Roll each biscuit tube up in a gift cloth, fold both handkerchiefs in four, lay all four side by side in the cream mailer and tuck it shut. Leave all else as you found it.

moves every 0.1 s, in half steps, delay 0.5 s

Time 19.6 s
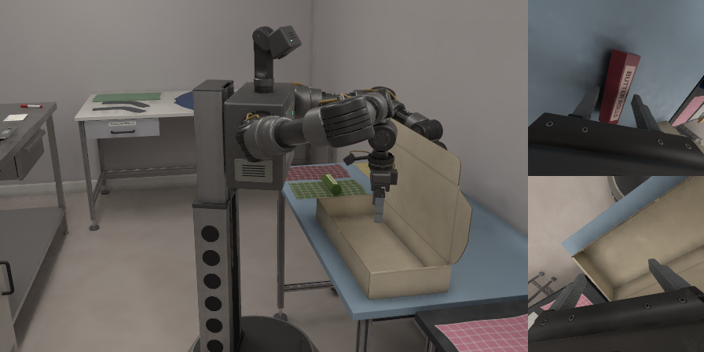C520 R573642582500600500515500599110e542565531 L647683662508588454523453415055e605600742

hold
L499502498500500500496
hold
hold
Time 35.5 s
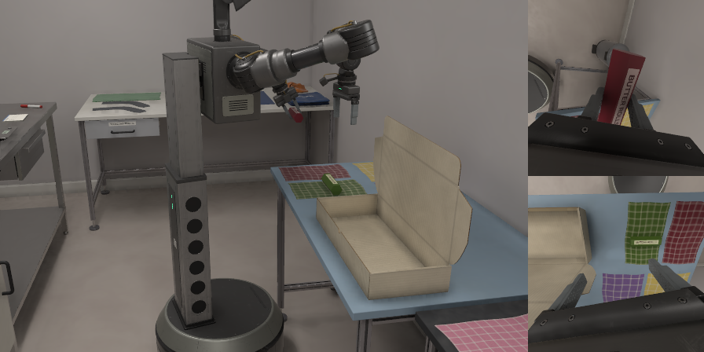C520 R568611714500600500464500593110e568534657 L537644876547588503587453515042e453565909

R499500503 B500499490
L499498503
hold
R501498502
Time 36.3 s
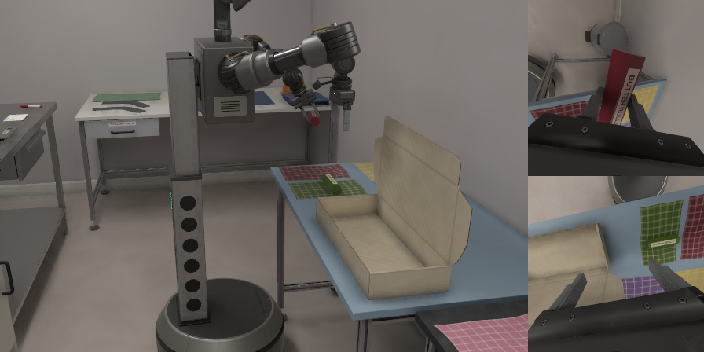C520 R562611697500600500479500598110e551534638 L554644861547588496588453502042e481565906

R505514511500490500494e507498512 L501506487
R511528519500480500500e512492523 L502514475500498500500
R516536526500472500489e516490532 L502520464
R520544531500468500500e519490540 L503526453500496500500
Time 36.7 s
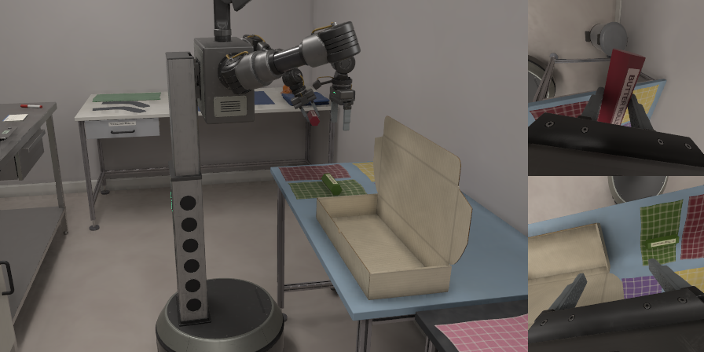C520 R562611697500600500479500598110e551534638 L554644861547588496588453502042e480565906

R521546532502466499495e519490544 L505528446
R521546534502466499500e523500542 L505528441500496500500
R519546533502466499495 L503530442
R519548533500466500500 L504530439500496500500
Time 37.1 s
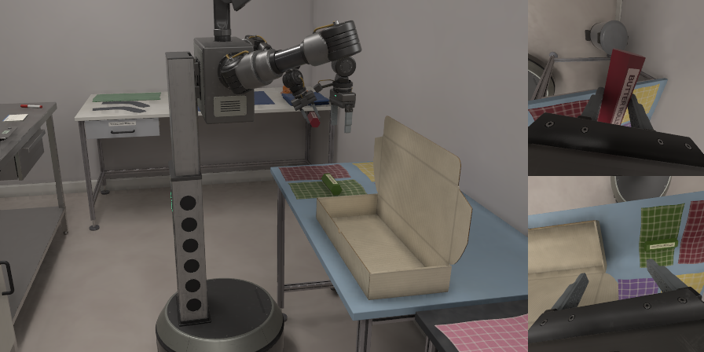C520 R563615700500600500469500595099e552534641 L555646858547588497588453502042e483566905

R519548533500466500495 L504532439
R520546535500466500500 L505530441500496500500
R519546533502466499495 L503530442500496500500
R518546536501466497500 L502530440500496500500
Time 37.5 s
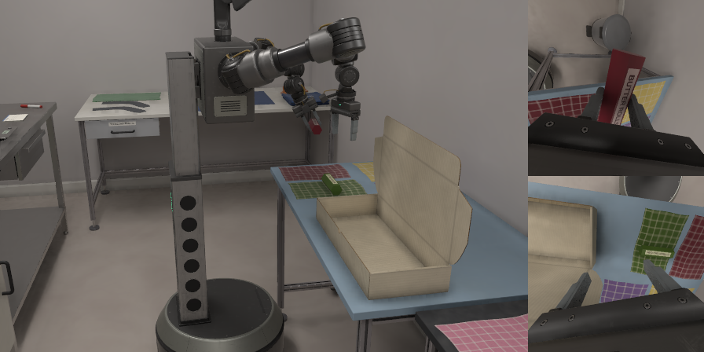C520 R568624707500600500448500585089e557532649 L555652847547588498588453505042e493568901

R519548533501466497495 L502532440500496500500e559522446
R519546533500466500500 L505530441e556518443
R519546533500466500495 L505530441500496500500
R521546534502466499500e515526544 L503530442
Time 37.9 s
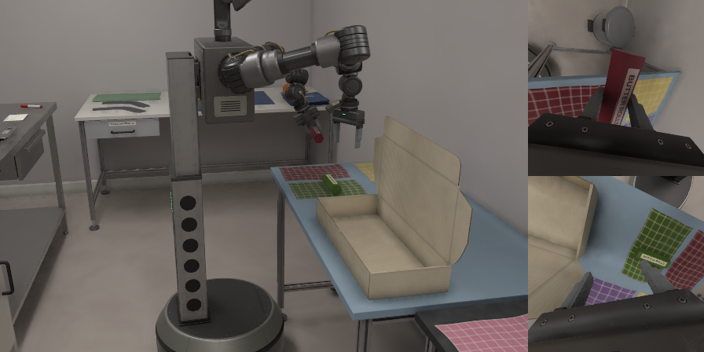C520 R572634713499600500429500570079e562538658 L556658835547588499588453507042e505573893

R523548534502466499494 L501530443500496500500
R525548533504466498500 L501528447500496500500
R527550532504466498493 L498530451500496500500
R531550530504466498500 L498528460500496500500
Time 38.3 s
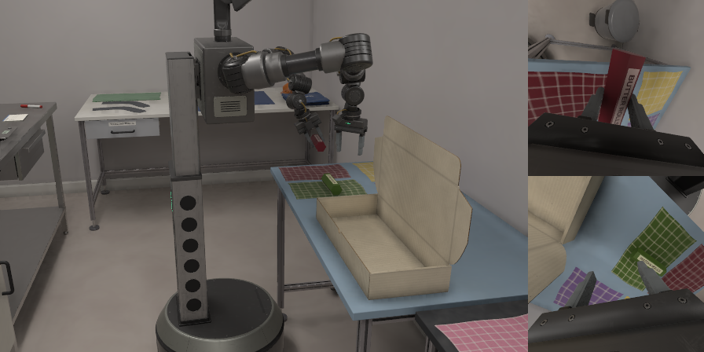C520 R576645721500600500412500548069e568546668 L557666822547588500588453509042e519579879

R531550530504466498493 L496530465500496500500
R531550532506466498500 L494528470500496500500
R531550532506466498493 L491526474500496500500
R531548530506466499500e503530538 L492522477500496500500
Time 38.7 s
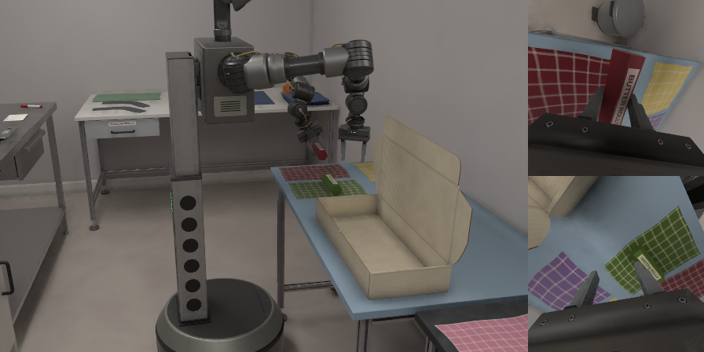C520 R580653727500600501404499529057e570551674 L557671812547588501588453512042e526583870

R529544527506468499500 L493520479500496500500
R522534521504476498500 L495514485
R513524514502484499500 L498508490
R506510508 L498504496
